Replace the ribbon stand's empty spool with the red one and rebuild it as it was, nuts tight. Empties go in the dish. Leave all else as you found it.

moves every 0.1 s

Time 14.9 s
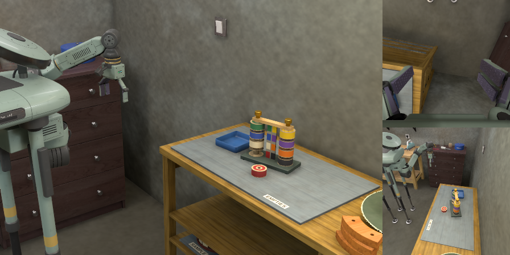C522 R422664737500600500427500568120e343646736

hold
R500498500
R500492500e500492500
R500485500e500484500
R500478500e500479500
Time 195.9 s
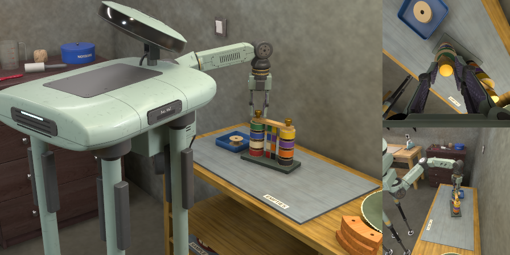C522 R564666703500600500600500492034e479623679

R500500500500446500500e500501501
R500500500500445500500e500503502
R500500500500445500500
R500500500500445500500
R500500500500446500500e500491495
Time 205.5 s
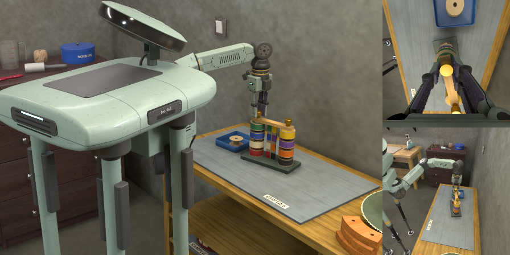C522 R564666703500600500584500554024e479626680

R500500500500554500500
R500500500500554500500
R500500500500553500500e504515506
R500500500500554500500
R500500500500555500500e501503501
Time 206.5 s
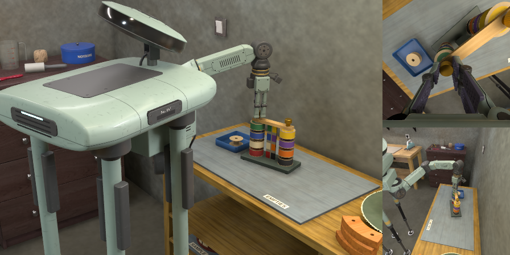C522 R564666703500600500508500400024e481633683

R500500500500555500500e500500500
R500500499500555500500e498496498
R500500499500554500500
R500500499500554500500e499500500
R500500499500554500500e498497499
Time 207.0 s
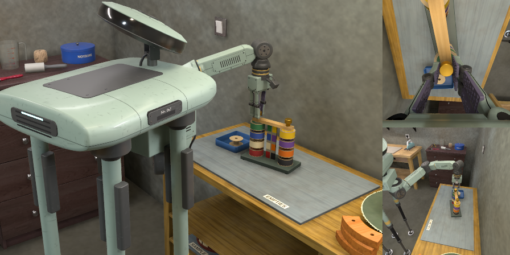C522 R564666703500600500418500443024e481633683

R500500500500554500500
R500500500500555500500e499501500
R500500500500555500500e499498499
R500500500500554500500
R500500500500554500500
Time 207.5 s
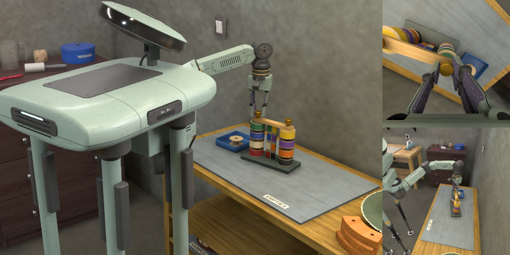C522 R564666703500600500410500543024e481634683

R500500500500553500500e499501500
R500500500500551500510e497495498
R500500500500531500500
R500500500500510500500
hold
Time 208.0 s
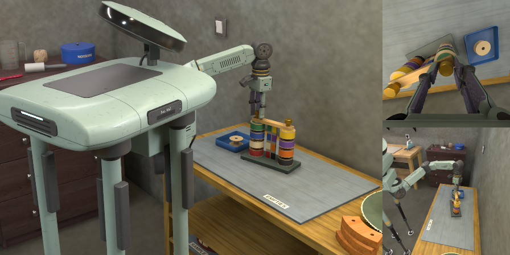C522 R564666703500600500457500590035e481634683

R500500500500497500500
R500500500500480500500
R500500500500461500500
R500500500500453500500
R499500500500452500500
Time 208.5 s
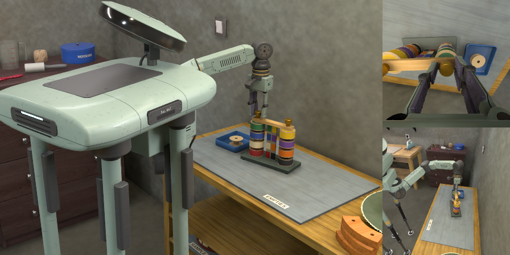C522 R564666703500600500420500560034e481631682

R500500500500452499500e496486494
R500500500500452500500
R500500500500452500500
R500500500500452500500
R500500500500452500500
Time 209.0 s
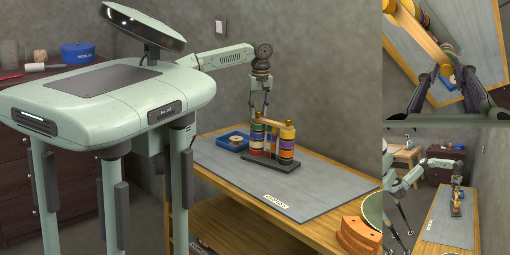C522 R564666703500600500404500474034e479624679

R500499500500455499500e498500500
R500500500500473499500
R500501500500491500500
R500500500
hold
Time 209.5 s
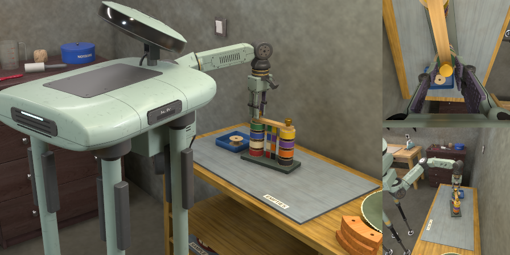C522 R564666703500600500424500436034e479624679

R500500500500501500481
hold
R500500500500500500500
hold
hold
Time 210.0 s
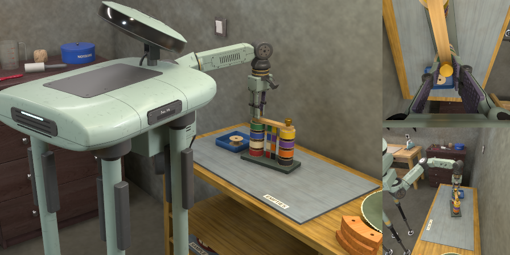C522 R564666703500600500423500436025e479624679

hold
hold
hold
R500500500500503500500
R500500500500518500500
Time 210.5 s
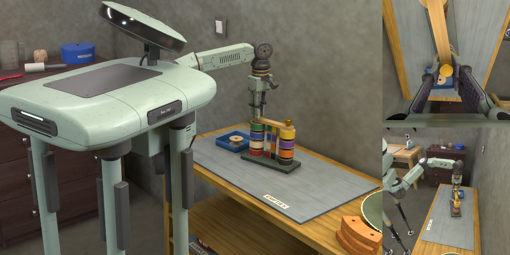C522 R564666703500600500422500437024e479624679

R499500500500533500500
R499500500500540500500
R500500500500542500500
R500500500500542500500
R500500500500542500500
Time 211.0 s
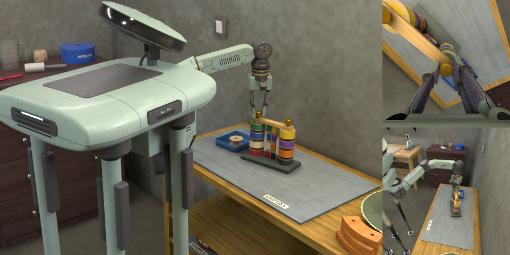C522 R564666703500600500400500504024e480630682

R500500500500542500500
R500500500500541500500
R500500500500535500500
R500500500500528500500
R500500500500522500500
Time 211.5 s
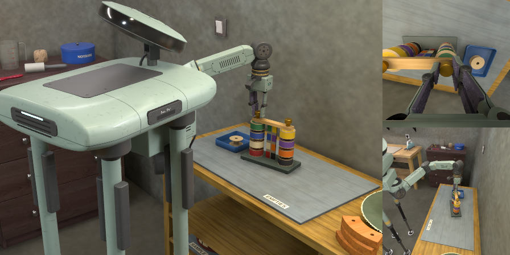C522 R564666703500600500426500567024e481634683

R500500500500515500500
R500500500500509500500
hold
hold
R500500500500501500514
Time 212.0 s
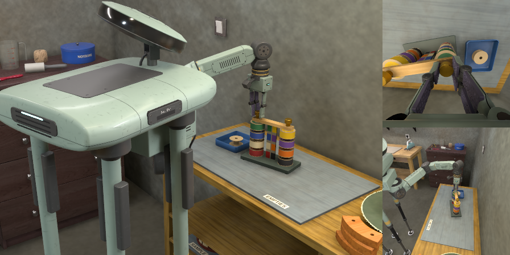C522 R564666703500600500435500576024e481635684

hold
hold
hold
R500499500
R500495500
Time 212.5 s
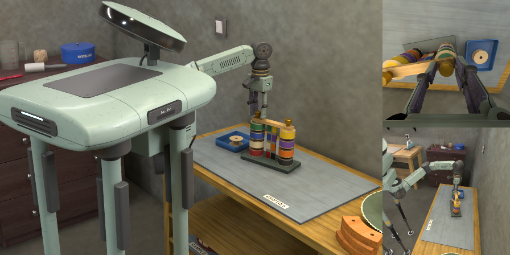C522 R564666703500600500436500577039e481635684

R500489500500500500540
R499482499500500500540
R497478496500500500540
R490481488500500500540
R482486479501500500540
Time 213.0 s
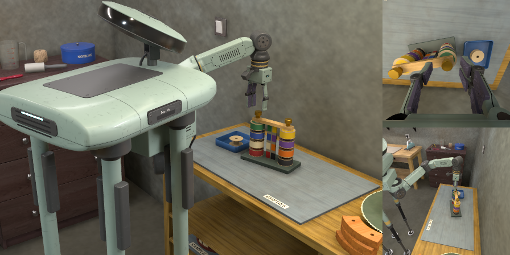C522 R562657701500600500436500577060e481630682

R475491471500500500540
R471495466
R470499466
R473501470e472499494
R480501477e477492491
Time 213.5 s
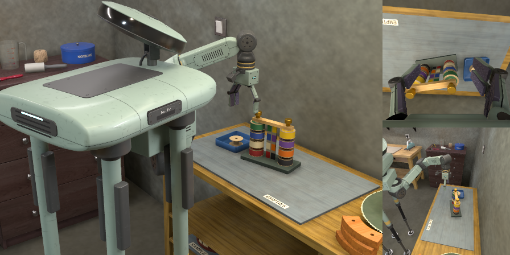C522 R547655684501600501436500577100e464629679

R486501484e482487489
R492501490e489490492
R496501495
R498501498
hold
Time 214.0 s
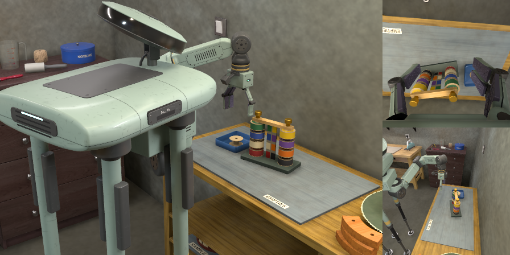C522 R543655678500600500436500577100e459626676

R500500500
hold
hold
hold
hold
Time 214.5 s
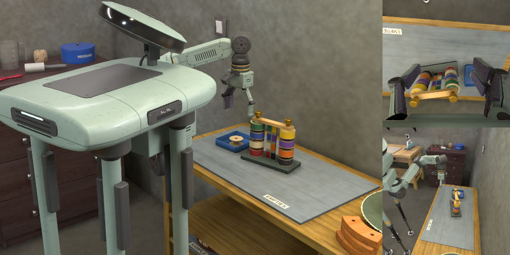C522 R543655678500600500436500577100e459626676

hold
hold
hold
hold
hold
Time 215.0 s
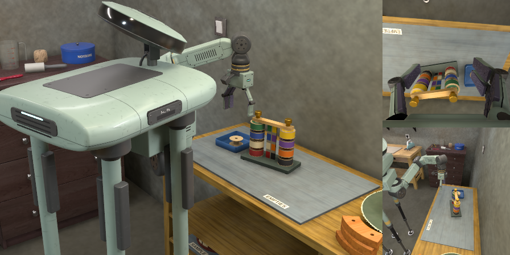C522 R543655678500600500436500577100e459626676

done
